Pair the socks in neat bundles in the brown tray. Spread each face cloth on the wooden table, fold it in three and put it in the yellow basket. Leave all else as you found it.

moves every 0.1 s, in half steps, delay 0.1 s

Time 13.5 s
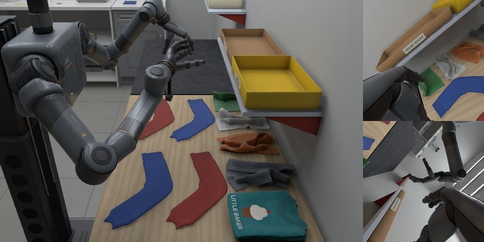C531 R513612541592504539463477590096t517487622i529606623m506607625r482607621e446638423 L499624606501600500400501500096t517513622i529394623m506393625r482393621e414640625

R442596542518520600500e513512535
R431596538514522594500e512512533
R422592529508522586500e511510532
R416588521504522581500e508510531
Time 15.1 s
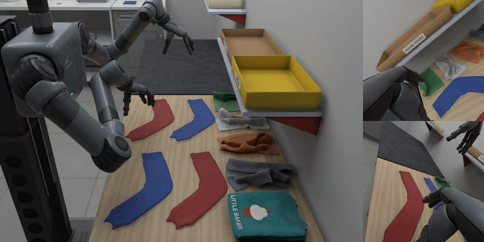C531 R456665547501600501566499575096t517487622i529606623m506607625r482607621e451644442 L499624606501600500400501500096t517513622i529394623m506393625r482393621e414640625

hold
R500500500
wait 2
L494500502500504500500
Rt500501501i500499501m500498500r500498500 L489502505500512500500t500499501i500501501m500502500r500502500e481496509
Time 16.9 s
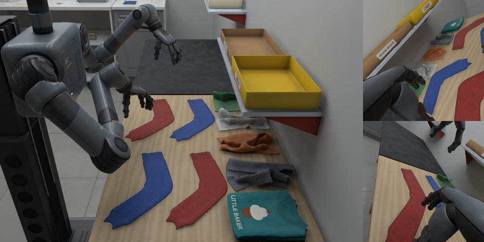C531 R455668547500600500567500575082t517499624i528596626m506599625r483595621e450645442 L485638614501600500416501555085t517504624i528404625m506403625r483404621e396645624

R500510500t500502499m500495500r500497500 L483538507500524503500t500496500i500504500m500505500
R500512500t500499499i500500499m500495500r500496500 L483540507500524500500i500505500r500504500
R499512498i500499499m500495500 L486544508500524500500m500505500
R499512498t500503500i500497500m500495500r500496500 L487544507500524500500t500497500i500504500m500505500r500503500e480498500
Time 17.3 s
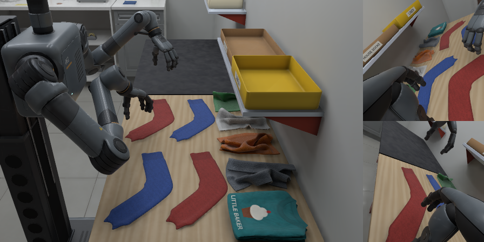C531 R455670547500600500567500575075t517502624i528594625m506593625r483592621e449646441 L481645616501600500426500567076t517500624i528408625m506407625r483408621e393646623

R500514500t500503500i500496500 L486546505500524500500t500497500r500503500e478496501
R500516500t500504500i500498500m500499500r500496500 L488546504500522500500t500497500i500504500m500504500r500504500
R500516500t500515500i499492500m500496500 L489548505500522500500t500497500
R500516500t500502500i500498500r500497500 L491550504500522500500t499497500i500503500m500503500r500503500
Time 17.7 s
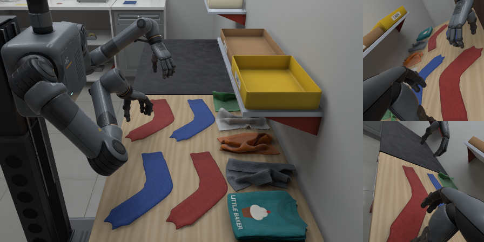C531 R455674547500600500567500575065t517508624i527589625m506589625r484587621e448647440 L479656617501600500440500580068t517497624i527413625m506413625r484413621e389646622

R500516500t500501500i500496500m500496500r500497500 L492552503500522500500t499497500i500503500m500503500r500503500
R500518500t500502500i500498500r500496500 L494552502500522500500t500497500i500504500m500504500r500504500
R500520500t500499500i500500499r500499500 L495552504500522500500t500497500
R500520500t500503500i500496500m500496500r500496500 L495552504500522500500t500497500i500503500m500504500r500503500
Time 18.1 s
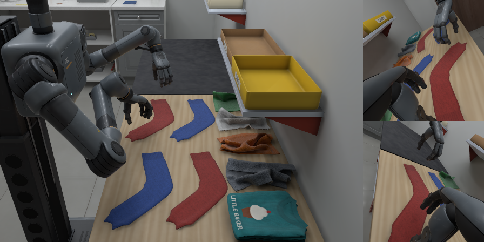C531 R455677547500600500567500575057t517511624i527585625m506585625r484584621e447647440 L477668618500600500454501589061t517493624i527417625m506417625r484416621e388647621

R500520500t500500499i500499500m500499500 L496552501500522500500t500497500i500503500r500503500
R500522500t500512499i499493500m500497499 L499552498501522502500t500497500i500502500r500502500
R500532500t500501500i500497500m500498500 L500560500501520502500t500497500
R500544500t500511499i499493499m500495499r500497500 L500566500500520500500t500497500i500502500m500502500r500502500
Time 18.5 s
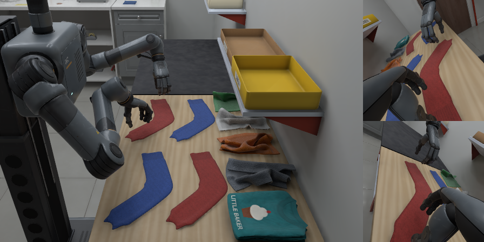C531 R455683547500600500567500575047t517517623i527580625m506582624r484581621e445649439 L477680618500600500469500595055t517490624i527419625m506419625r484419621e389648621

R500544500t500498500i500499500m500499500r500499500e491504491 L500560500499516498500t500497500r500503500
R500536500t500502500i500498500m500499500r500498500e494502495 L500548500502512499500t500496500i500502500m500502500r500502500
R500522500t500495500i500501500m500499500e496502495 L500528500502506499500i500503500m500502500
R499508498m500498500 L499510498500502500500t501488498i499508499m500504499
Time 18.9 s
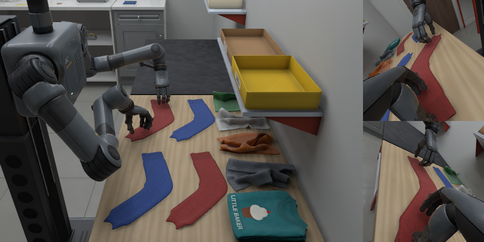C531 R455690547500600500567500575045t517518623i526578625m506580624r485579621e444649438 L477690618500600500478500598050t517487624i526421625m506421625r485421621e390648620

Lt500499500i500501500m500500499
Lt500501500i500498500m500499500
R500500500
R500502500 L500502500
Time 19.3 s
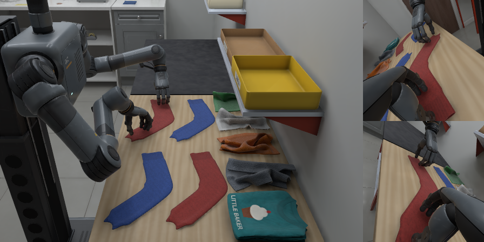C531 R455691547500600500567500575047t517515623i526578624m506578624r485579621e443650438 L477691618500600500479500598046t517484624i526423625m506422624r485421621e390649620

R500506500 L500504500
R500506500 L500506500
R500506500 L500506500
R500506500 L500506500
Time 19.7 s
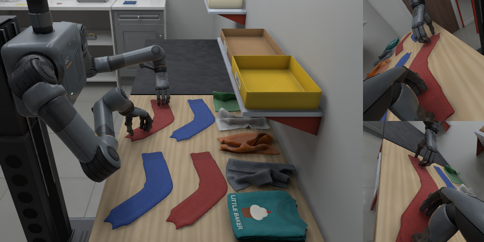C531 R455692547500600500567500575047t517515623i526578624m506578624r485579621e443650438 L477692618500600500479500598047t517485624i526422625m506421625r485421621e390649620

R500506500 L500506500
R500506500 L500506500
R500506500 L500506500
R500508500 L500506500
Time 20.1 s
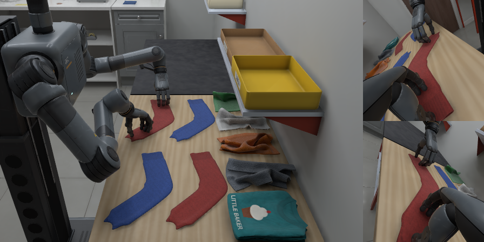C531 R455693547500600500567500575047t517515623i526578624m506578624r485579621e443650438 L477693618500600500479500598047t517485624i526422625m506421625r485421621e391649620

R500508500 L500506500
R500506500
R500506500 L500506500
R500508500
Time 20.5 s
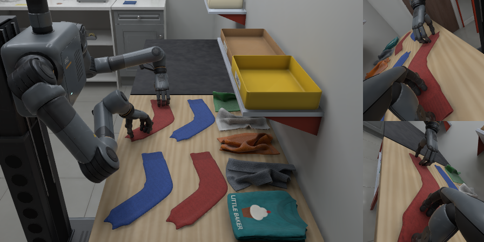C531 R455694547500600500567500575047t517515623i526578624m506578624r485579621e442650438 L477693618500600500479500598047t517485624i526422625m506422624r485421621e391649620

R500508500i500500501m500500501
Li500499500
Rt500501501m500501501 L500508500
hold
Ri500498500m500499500r500498500 L500506500t500498499i500501500m500501500r500502500
R501508502t500508499i500495499m500497499r501494500 Lt500491499i500504500m500502500r501506500
R502508503t501518497i499489498m500494499r501493500 L500506497t501480497i499510499m500505499
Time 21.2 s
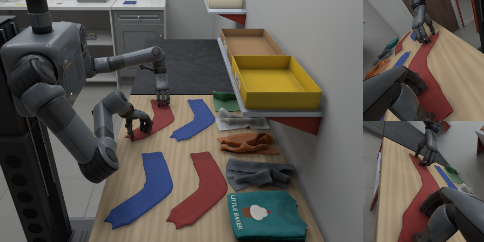C531 R455694547500600500567499575046t517515624i526578625m506578625r485578621e442650438 L477693618500600500479500598046t517484623i526422624m506422624r485422621e391649620

R504506502t503531492i499483496m500491498 L501506494t503468492i499518497m500510498r500505500
R504506502t504535488i498479495m500488498r500495500 L501506494t504466488i498521495m500512497r500504500
R504504502i499483496m500489498r501494500 L500506497i499517496m500512498r501506500
R502504503t500508498i499492499r501493500 L499504496t500493498i499508498r501508500
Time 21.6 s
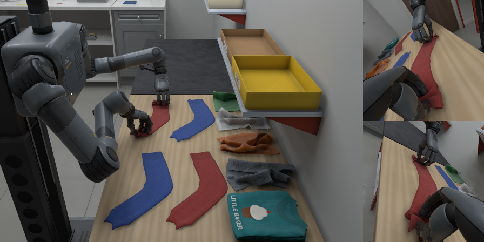C531 R456695547500600500567500575006t519543618i525562622m506569623r485571621e443651438 L477694617500600500479500598005t519456617i525438622m506431622r485428621e391649619

R502504503t500499502i500495499m500496500r501493500 L501504494t499502503i500505500m500503501r501507500
R504504505t500496503i500497500m500498501r501494500 L501506494t499505504i500503500r501506500
R505506504t500494503i500499500m500500501r500497500 L502506496t499507504i500500501r500503500
R505506504t499491504i500503502m500502502r500501500 L502506496t499511504i500497501m500499501r500501500
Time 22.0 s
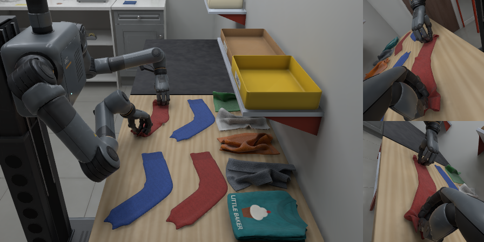C531 R456695548500600500567500575000t518543619i525558622m506561622r486562621e443651439 L477694616500600500479500598000t518455618i525441622m506438622r486437621e391650619

R505506504t499487504i501507503m500503502r500503500 L501506494t499514505i500495502m500498502r500498500
R505506504t499490504i501506503r500501500 Lt499511504r500500499
R505508504t499495502i500504501r500496500 L500508497t499506502m500498501r500503500
R505508504t500507499i500498500m500499500 L500508497t501493498i500504499m500502499r500504500
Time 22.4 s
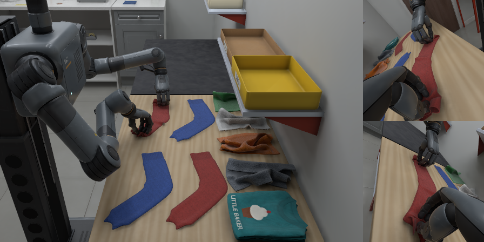C531 R457694549500600500567499575007t518537621i525560623m506562623r486564621e443650440 L478693615500600500478500598009t517463622i525439624m506436624r486437621e391650619

R505508504t502519492i499491496m500494498r500496500 L500508497t502481492i499511496m500506498
R506508505t504530485i499484493m500491496 L502508496t504469485i499518493m500509497
R505506504i499485494m500491497r500498500 L502506496m500508497r500501500
R505504504 L501506494i499515494r500502500
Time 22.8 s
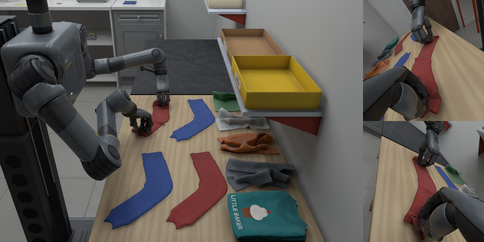C531 R458695550500600500567500575000t517546619i524556622m506559622r486559621e443651441 L478694614500600500478500598000t517456620i525442623m506441622r486440621e391650619

R505504504t504518490i499487495r500498500 L501506494t504476487i499517493m500506498
R507504503t505519490i499486494m500493498r500498500 L501506494r500502500
R507506503i499485494r500498500 L502506496m500507498r500502500
R504506502t505520489m500493497r500498500 Lt506476487i499518493m500508497r500502500
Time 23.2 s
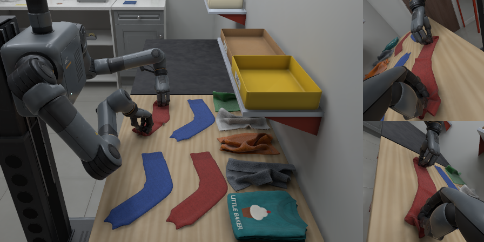C531 R458695550500600500567500575000t516550618i524555622m506557623r487556621e444650441 L478693613500600500478500598000t516454619i524443623m506441623r486443621e391650619

Rm500492497r500498500 Lt506476487
Rt505521488i499484493 Lr500501500
Lt506475486i499518492m500508497r500501500
Rt505522488r500499500
Lr500501500
Rm500492497r500499500 Lm500509497r500501500
Rt505522487i499483492m500491496r500499500
Lt506474486
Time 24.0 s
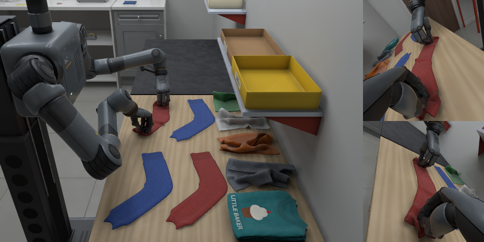C531 R458694551500600500567500575000t516550619i524554623m506556623r487553621e444650441 L478693613500600500479500598000t515454620i524443623m506442624r487445621e391650619

Rt505523487 Li498518492r500501500
Lm500509496
Lt506474485i498519492r500501500
Rr500499500 Lr500501500
Lt506473485
Li498519491m500510496r500501500
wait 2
Lr500501500
hold
R503498500 L502500499
R504482502 L502484499
R508460504 L504464495
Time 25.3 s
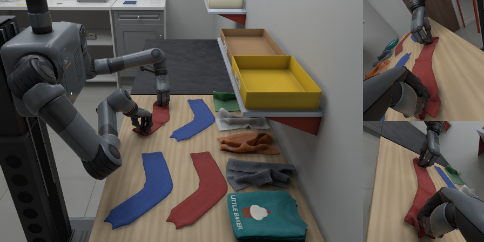C531 R459694551500600500567500575000t516550619i524555623m506557623r487552621e444650442 L478693612500600500478500598000t515452620i524445624m506442624r487448621e391650619

R510440503m500490496 L507444490i498519491m500511495
R514436495 L512438479500502500500t507474485
R518442484 L515442469
R523450471i498482492 L522450459
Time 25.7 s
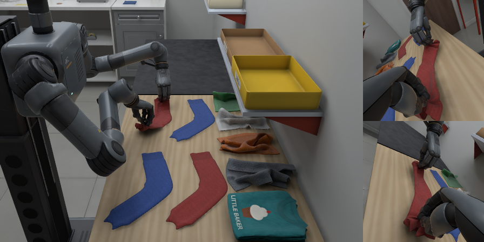C531 R461682550500600500567500575000t516551619i524555623m506556624r487552621e448647441 L480681609500600500479500598000t515452620i524445624m506442624r487448621e393648621

R528454457e513474461 L528454450r500501500
R532456442e507470445 L531456440
R534460431t506523486i498481491m500490495r500499500e497468435 L533460434
R535466425 L535466430
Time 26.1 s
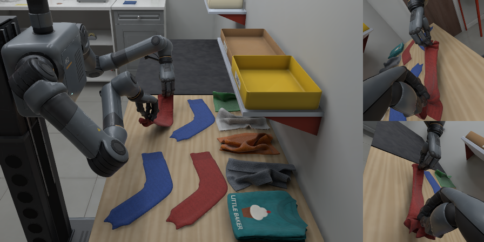C531 R467673542500600500567500575000t516551619i524555624m506556624r487552621e449643434 L485673600500600500479500598000t515452620i524445624m506442624r487448621e399649621

R534472424 L536472427
R534480424 L534480428
R533488429 L534488431
R532494432 L532494432
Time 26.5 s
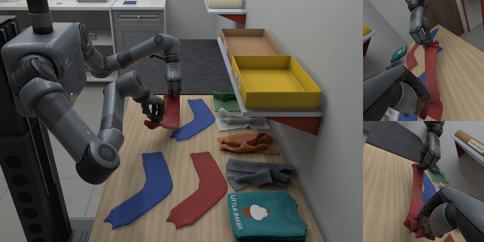C531 R474667526500600500567500575000t516551619i524555624m506556624r487552621e445636419 L493667585500600500479500598000t515452620i524445624m506442624r487449621e409649619

R530498436 L532498435
R530500436 L530500436
R530502436 L530500436e539508472
R530502436 L527500436
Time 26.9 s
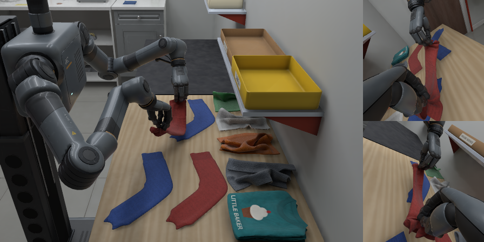C531 R482666510500600500567500575000t516551619i524555624m506556624r487552621e437627405 L500666569499600500479500598000t515452620i524445624m506442624r487449621e420650613

R530502436 L529500434
R530500436 L529502434
R532500435 L529502434
R531500433 L529502434
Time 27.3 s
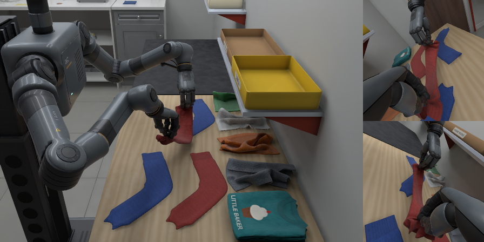C531 R488666496500600500567500575000t516551619i524555624m506556624r487552621e430618397 L507666555499600500479500598000t515452620i524445624m506442624r487449621e429650607

R531502433 L531500433
R531502433 L529500432
R531502433 L529502432
R531502430 L529502432
